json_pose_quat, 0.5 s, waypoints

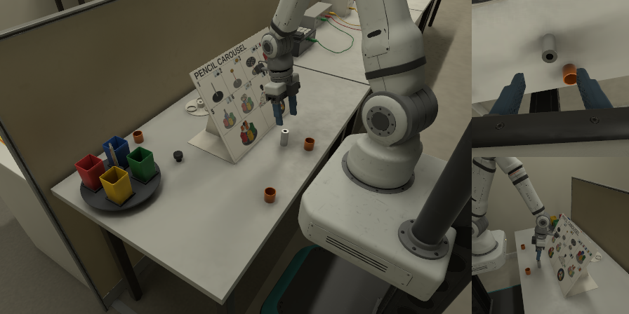R 369 -121 111, -24 3 -97, -11 -99 0, 63. Base. Camera -9 670 703, 44 -61 -66, -81 -58 -1
{"arm": {"position": [0.369, -0.121, 0.111], "rotation": [0.006, -0.991, 0.053, 0.124], "gripper": 0.063}, "base": [0.000, 0.000, 0.000]}

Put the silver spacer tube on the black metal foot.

{"arm": {"position": [0.371, -0.121, 0.052], "gripper": 0.049}}
